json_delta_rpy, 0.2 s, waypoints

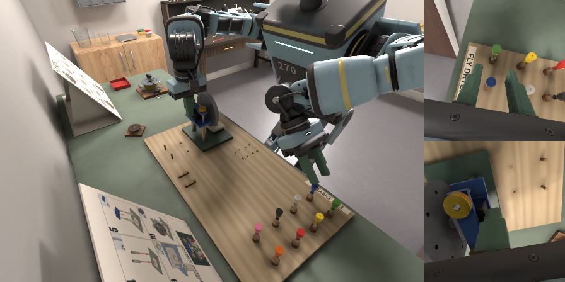R 587 -38 135, 1 0 -100, 100 1 1, 0. L 453 364 111, -1 70 -71, 100 0 0, 32. Base. Camera 856 522 522, -41 -65 -64, -83 55 -3

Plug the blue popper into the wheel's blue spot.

{"right": {"position": {"x": -1.0, "y": 0.1, "z": 0.1}, "rotation": {"roll": 0.0, "pitch": 0.1, "yaw": 0.0}}, "left": {"position": {"x": 1.0, "y": 0.0, "z": -10.0}, "grip": 0.24}, "base": {"forward": 0.2, "left": -0.1, "turn_left": 0.0}}
